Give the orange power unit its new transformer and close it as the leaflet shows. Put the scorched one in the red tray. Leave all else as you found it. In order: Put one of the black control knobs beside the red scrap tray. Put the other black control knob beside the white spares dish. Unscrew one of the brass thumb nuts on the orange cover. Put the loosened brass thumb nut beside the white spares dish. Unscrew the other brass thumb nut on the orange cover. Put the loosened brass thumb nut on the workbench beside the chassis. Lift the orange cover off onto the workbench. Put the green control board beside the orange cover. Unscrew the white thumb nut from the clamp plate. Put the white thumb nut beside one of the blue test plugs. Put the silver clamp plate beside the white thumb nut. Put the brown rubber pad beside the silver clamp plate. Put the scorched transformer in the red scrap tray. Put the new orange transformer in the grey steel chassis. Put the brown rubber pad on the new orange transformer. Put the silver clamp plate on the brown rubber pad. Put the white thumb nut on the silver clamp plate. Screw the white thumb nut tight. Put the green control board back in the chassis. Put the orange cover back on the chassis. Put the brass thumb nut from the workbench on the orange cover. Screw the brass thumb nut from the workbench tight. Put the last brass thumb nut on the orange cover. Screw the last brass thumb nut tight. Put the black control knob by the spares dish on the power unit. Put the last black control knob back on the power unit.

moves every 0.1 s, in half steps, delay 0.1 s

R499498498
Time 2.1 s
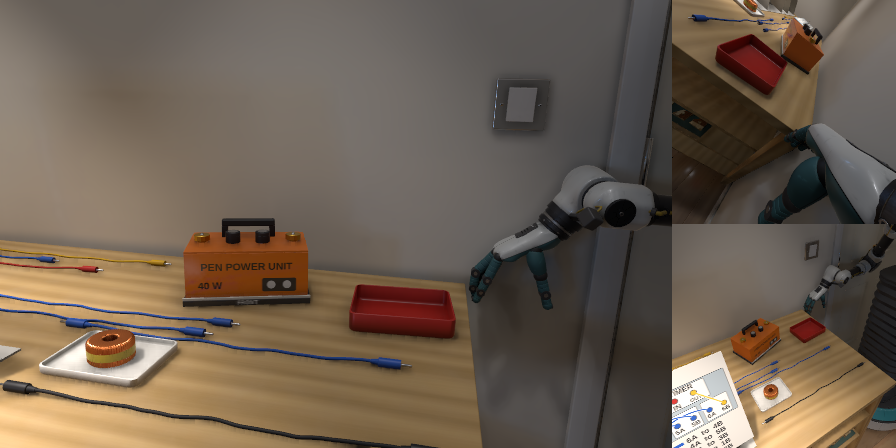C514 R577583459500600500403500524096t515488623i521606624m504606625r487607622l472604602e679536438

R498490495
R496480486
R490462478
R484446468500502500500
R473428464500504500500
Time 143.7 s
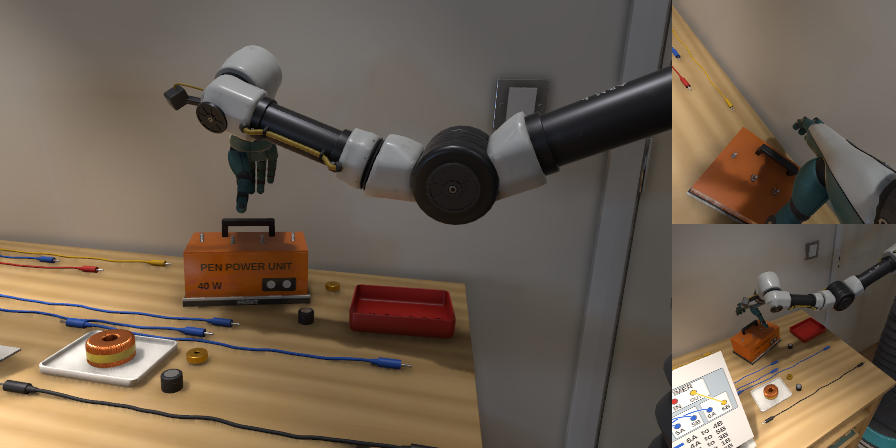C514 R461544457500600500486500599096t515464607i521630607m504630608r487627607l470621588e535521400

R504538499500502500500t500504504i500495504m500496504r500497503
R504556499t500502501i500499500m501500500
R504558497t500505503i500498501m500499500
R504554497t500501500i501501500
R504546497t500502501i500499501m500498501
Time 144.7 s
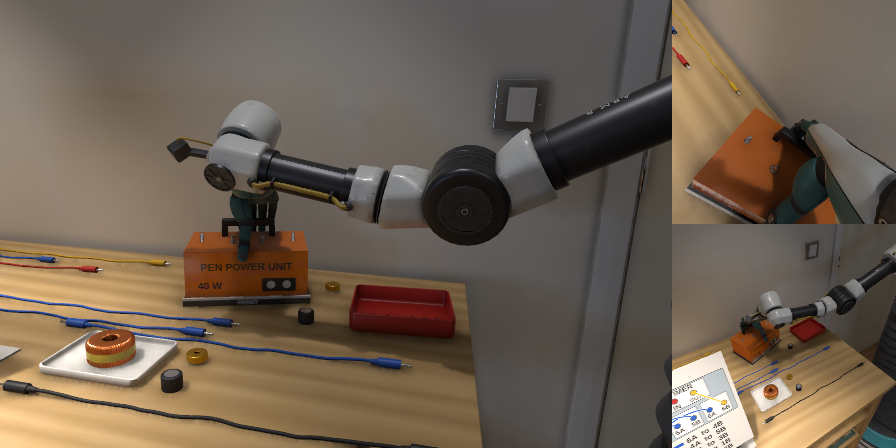C514 R462562457500600499486501599096t515474614i521621613m504622614r487625610l471620589e538527399

R502500500502500500500t499500500m500500501r500495504l501496504
Rt500496497i500502499m500502499r500503497l500503498
R504496497t500496498
Rt500496498
Ri500499501m500499501r500500501l500500501
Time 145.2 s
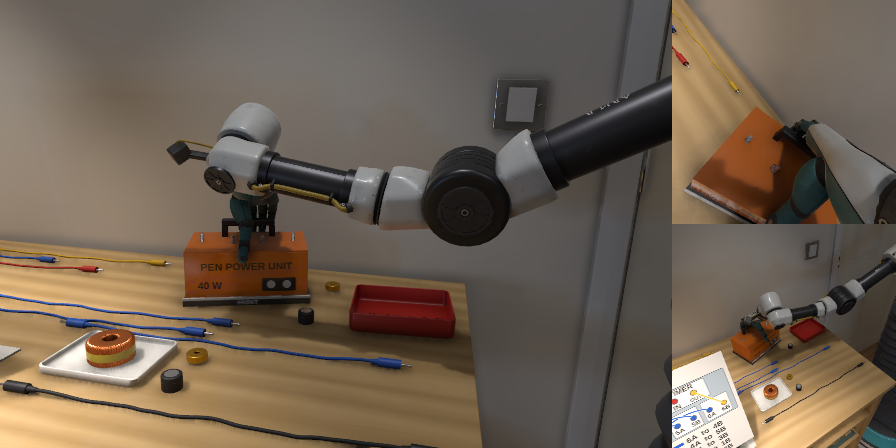C514 R462563457500600500486500599096t515469612i521624612m504624613r487624610l471619590e538527399

R502494498t500507505i500488509m500488509r500489508l501490509
Rt500513508r500488508l501489509
Ri500486509m500487508r500487508l500488509
Rt501506504i500495502m500500499r500495503l500497502
Rt500502500i500494501m500502497l499502498
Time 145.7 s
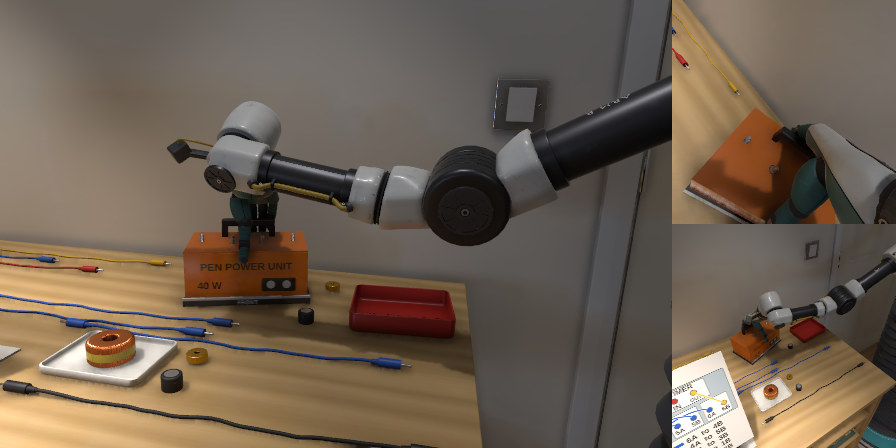C514 R462562457500600500486500599096t515474616i521615620m504611623r487611619l472605601e538527399

Ri500495501l499505496
Rt499506502i500492504m500496502r500495502l499500500
Rt499507503
Rr500499500
Rr500499500l500501499
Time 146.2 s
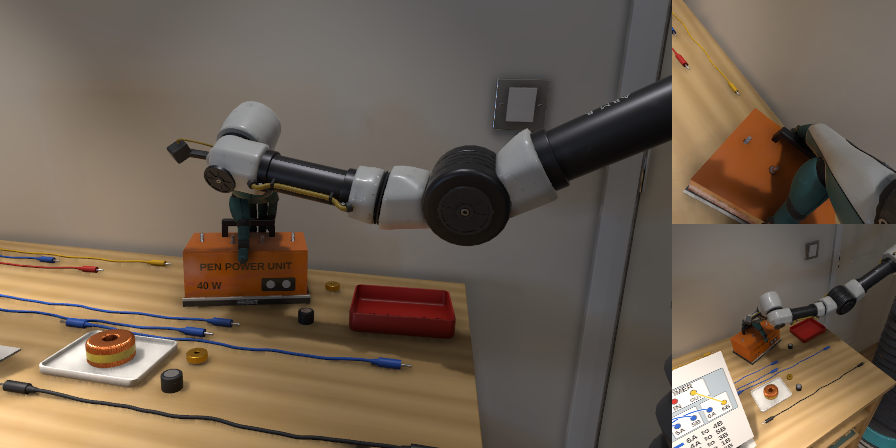C514 R462562457500600500486500599096t515477617i521614620m504611622r487609620l472605602e538527399

Rt499503501i500490504
R504498497
R504488497
R502476498
R502462498
R504450497t498503501m500498501r501497501l499502499
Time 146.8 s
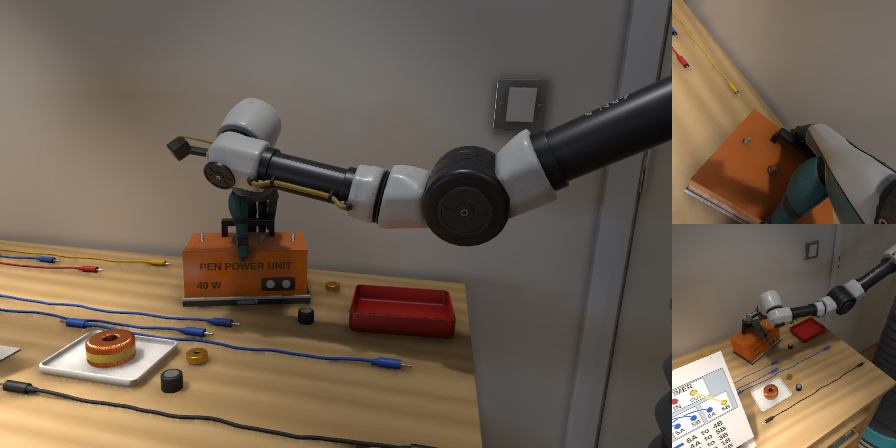C514 R462561457500600500486500599096t515478618i521612621m504611622r487610620l473604602e538527399

R503442495t499504501m500497501l499500500
R504438497t499507503i500492503m500494502l499499501
R502436498t499508503i500491503r500497501l499500500
R502436500t499509503r500496501l500501499
R504438497
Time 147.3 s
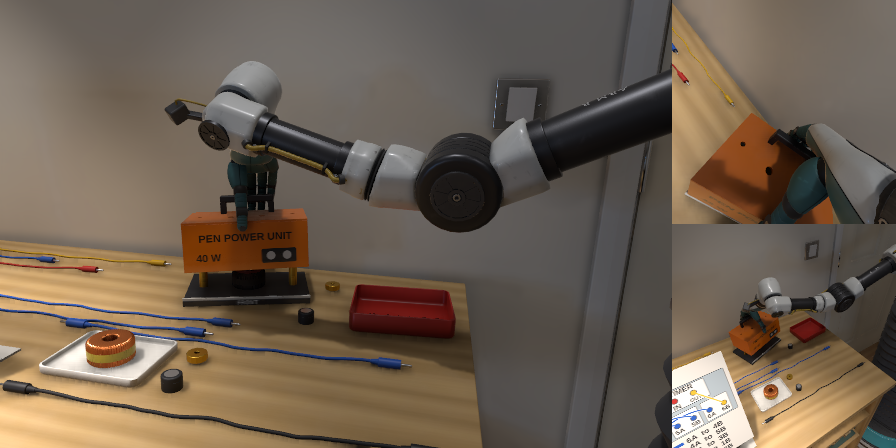C514 R462548457500600500486500599096t515479618i521610622m504610623r488610620l472604602e536523400

R504438497t498510503i500490504m500493502r500495502l500501499
R504444497t498511503l500502499
R504452499i500488504m500492501r500493502
R504470499t497511503m501491501r500491503
Rt498514503i500487504m500492502r500498501l500499501
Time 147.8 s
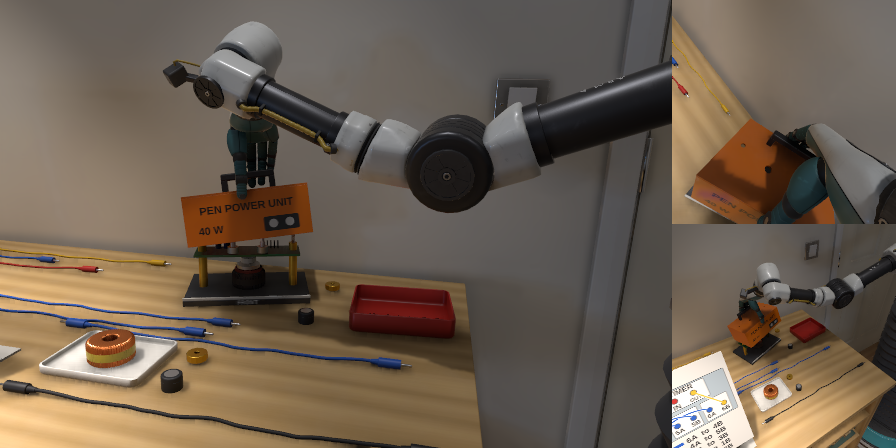C514 R462536457500600500486500599096t514487621i521603625m504605625r488606621l472607601e534518400

Rt501517504i499493502m500496502r500499501
R502500498t502497501i500507498m500504500r500503499l500498501
hold
hold
Rt500495499l500499501
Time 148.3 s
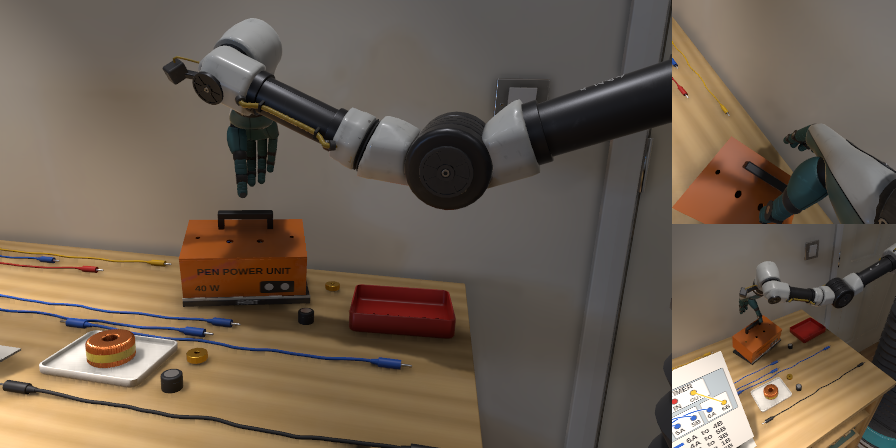C514 R462536457500600500486500599096t515491624i521604625m504605625r488606622l472604602e533517400

Rl500500501
Rt500499500
hold
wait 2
Rt500496498i500507496m500507497r500507497l500504497
Rt500487493i500518489m500515490r500518488l499515488
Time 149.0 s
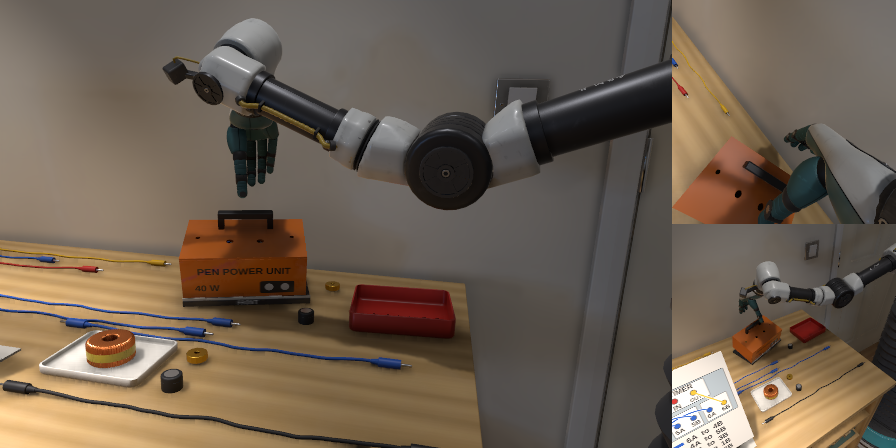C514 R462536457500600500486500599096t515488623i521605624m504606625r488607621l473602603e533517400

Rt501482490i500518489m500514490
Rt501487492i500514490m500511492r500509493
Rt499493496i500504496r500503498
Rt499498498l499504496
Rl499504496
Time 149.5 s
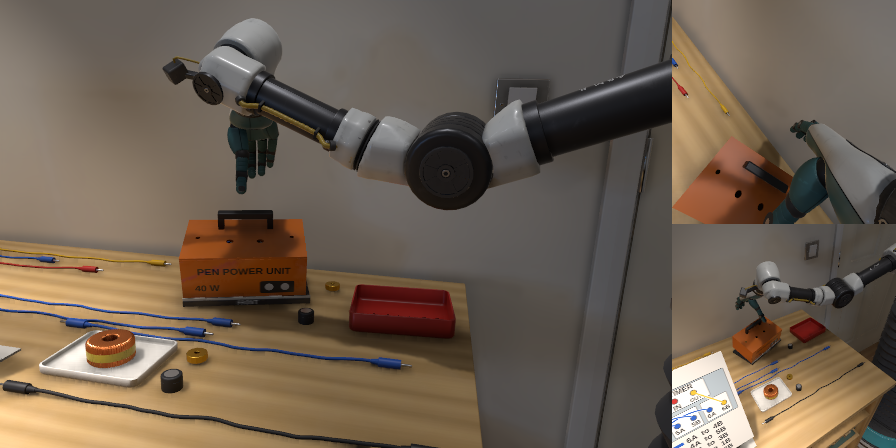C514 R462536457500600500486500599096t515470614i521625612m504623614r487624610l472615594e533517400

Rt500500499l499504496
Rl499504496
Rl499504496
Rl499504496
hold
R504502497
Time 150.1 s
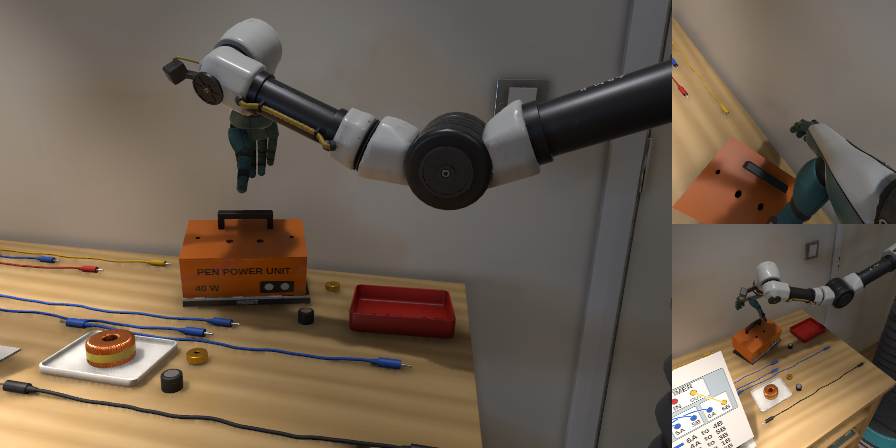C514 R462536457500600500486500599096t515470612i521624613m504624613r487624610l471618591e533517400

R504514497
R504530497
R502542498
R502536498
R502520498
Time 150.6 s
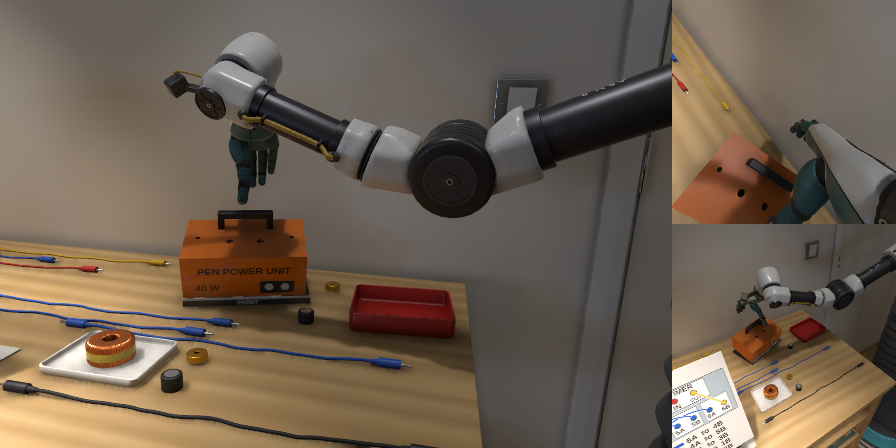C514 R462541457500600500486500599096t515470612i521624613m504624613r487624610l471620590e535520400

hold
R503496495
hold
hold
hold
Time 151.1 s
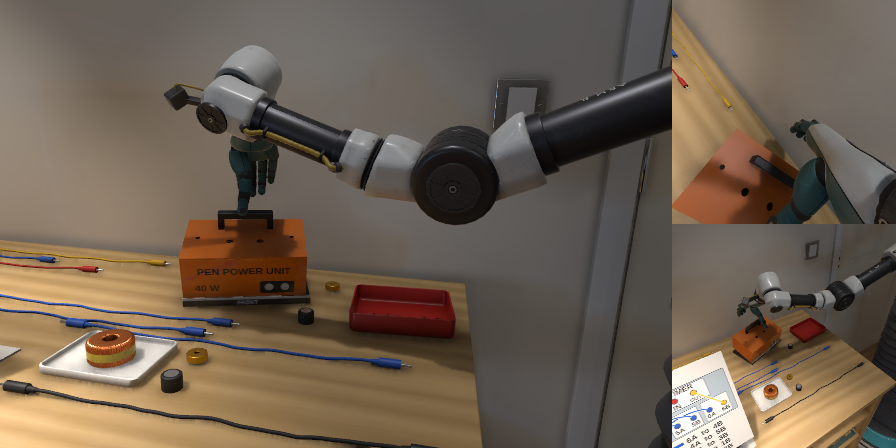C514 R462544457500600500486500599096t515470612i521624613m504624613r487624610l471620590e535521400

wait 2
R502504488510500503500
R503514475521500503500
R503526461531500504500
R502528459535500505500
R503534467531500504500
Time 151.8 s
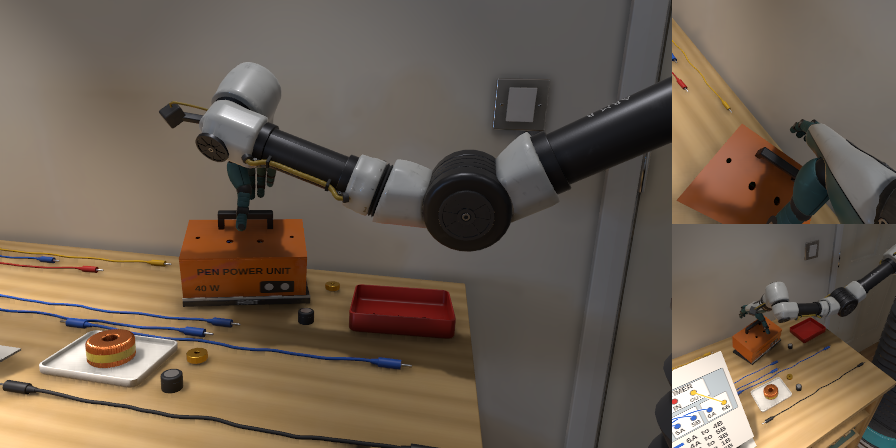C514 R462548453498599515487485598096t515470612i521624613m504624613r487624610l471620589e538528397

R503538481521500503500
R501536496510500503500
R501534504
R501528506
R503520506
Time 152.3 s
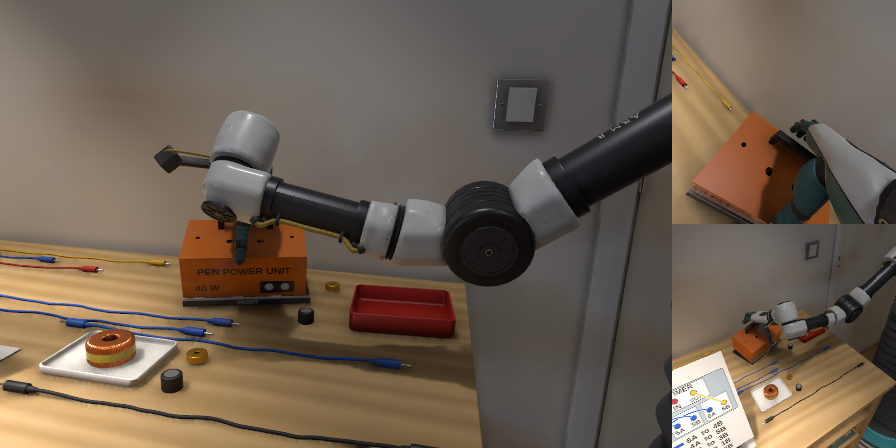C514 R462557451496596527487472595096t515470612i521624613m504624613r487624610l471620589e542536392

R502508502
R502500500
hold
hold
Rt500507505i500488509m500489509r500488508l501488510
Rt500512508
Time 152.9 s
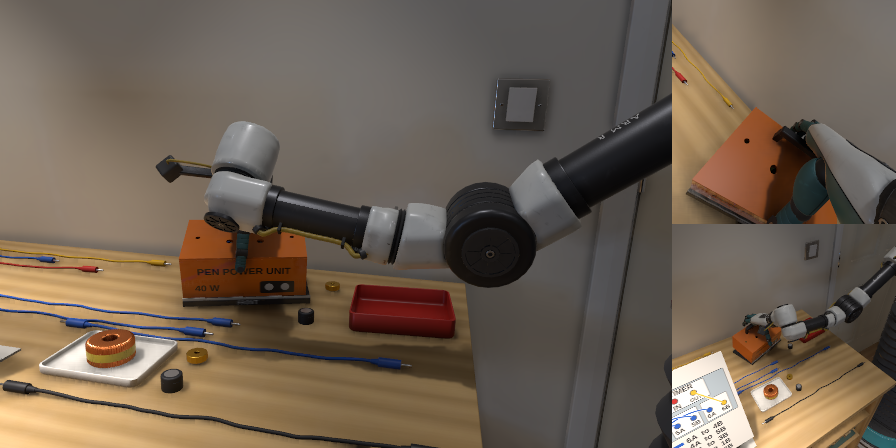C514 R462560452496596527487473595096t515470612i521623613m504624614r487624610l471619590e543537392

Ri500485509m500487508r500488508l500488509
Rt501504502i500494502m500499499r500494504l499498501
Rt501502500i500493502m500501498l499502499
Rr500498501
Rt500507502i500492504m500496502l499500500
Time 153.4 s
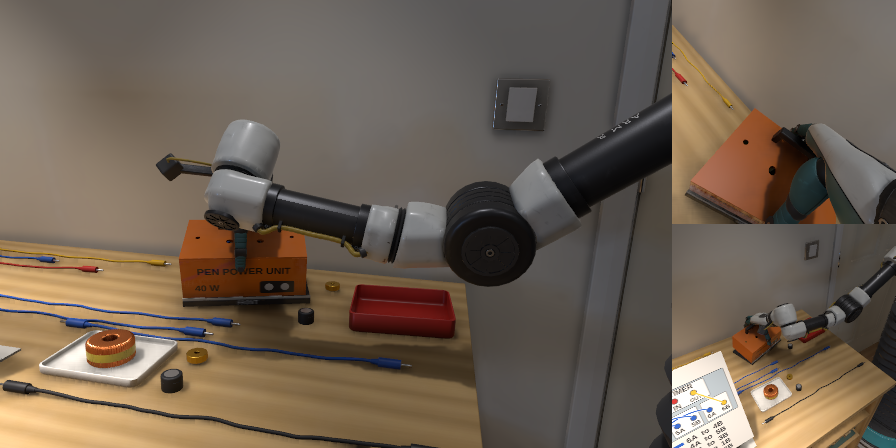C514 R462559452496596527487472595096t515475616i521613620m504614620r487611620l472607601e543537392

Ri500493504l500499501
Rt499505502l500498501
Ri499489504r500496501
Rt499503501i499488505m500498501l500498502
hold
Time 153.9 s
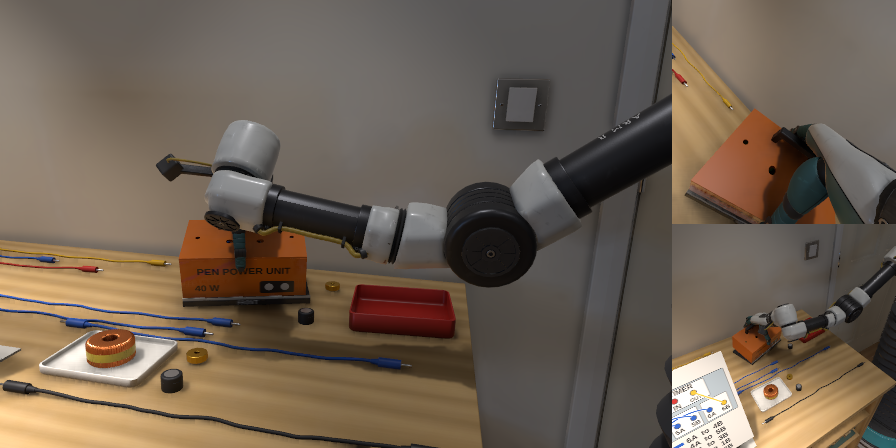C514 R462559452496596528487472595096t515478617i521614620m504611622r487610620l472605602e543537392

R502494498
R504486497t500505502l500502499
R502480500496500499500
R502472502494500499500
R503466506490500499500t499507502i500488504m500497500l500499501
R503464508486500498500t498508503l500498501
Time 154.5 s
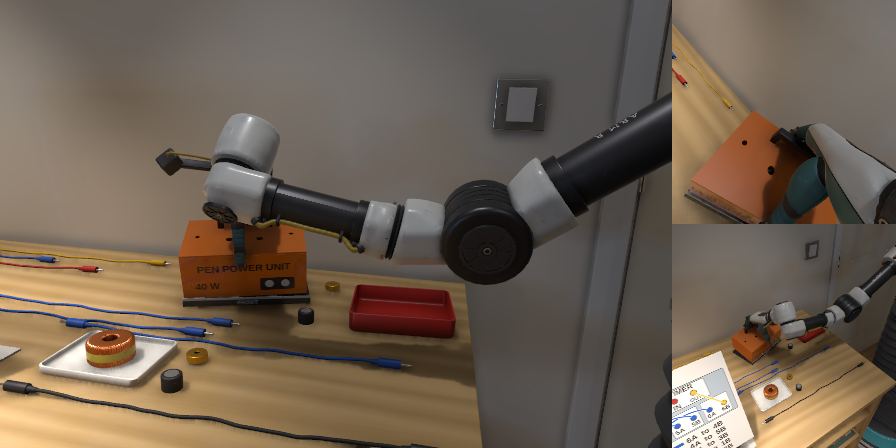C514 R461557452496597526486474596096t516479618i521613621m504611623r487610620l472606601e542536393

R504464512481502497500t497509503i500491503m500496501r501496501
R502462514481500497500
R504460516479500497500t497510502i500491503m500495501r501495502l500502499
R504456516479500497500t497510503i500489504m500494501
R502452514480500499500t497511503m500493501r501493502
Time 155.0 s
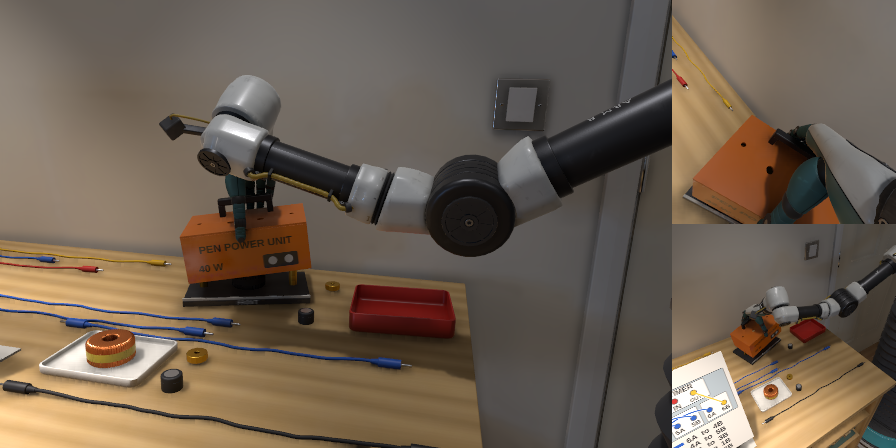C514 R462550455498599511486489598096t516481619i521612622m504611623r487611620l472605602e538528397

R502454512484500498500t496511503i500488504r501491502l500497502
R503452506t496513503m500492501l500496502
R504454499
R504456497500500500500t496515503i500487504l500499500
R504462497i500486504m501491501l500503498
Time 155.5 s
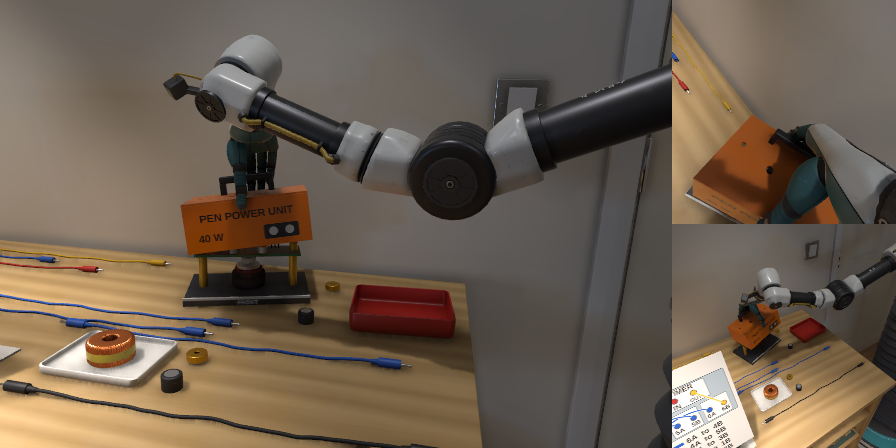C514 R462540457500600500486500599096t516481620i521612622m504611623r488610620l472603603e534519400

R504474499t495516504i500485505m501490502
hold
Rt495517504m500489502r501490503
hold
hold
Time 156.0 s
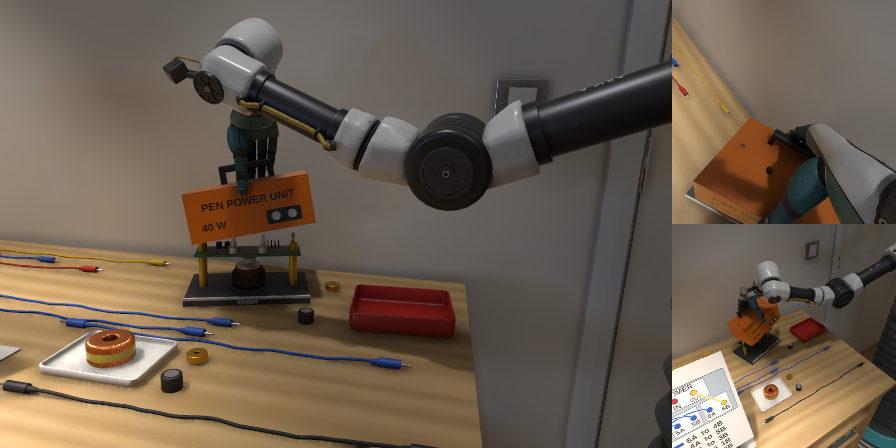C514 R462536457500600500486500599096t515481620i522611622m504611623r488611620l472606601e533517401

hold
Ri499486504r501489503
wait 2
R503498495503500504500
R503502495503500510500t496517503i500487504r501488503
R503506495504500514500
R504506497506500515500
R505508495506498513500t495515503m502488502
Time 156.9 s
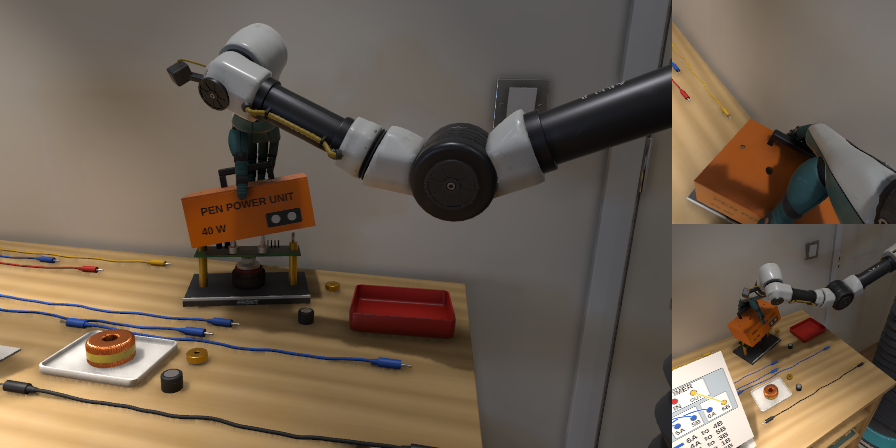C514 R462537457495600502486498599096t515482620i521610622m504611623r487611620l472606601e536521401

R505508495504498512500r501486504
R503510495503500510500t499518503i500484504m500492502r500495501
R502512498503500510500t504492500i500506499m499505501r499507499l500497502
R504514497503500508500t504491500
R504512497503500508500t503491499l500497502
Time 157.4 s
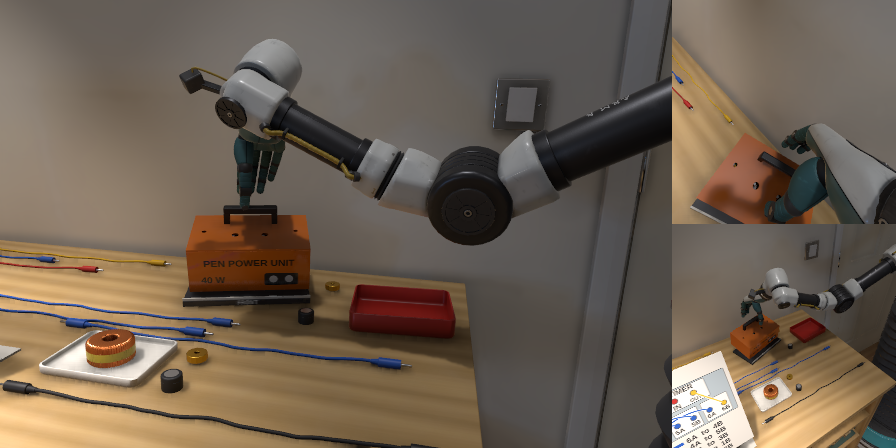C514 R462540457485599505486492599086t512497624i521596627m505601626r488602623l472605601e541528402

R504514497
R502512498
R502514498l500501500
R502514498
R502514498l500501499
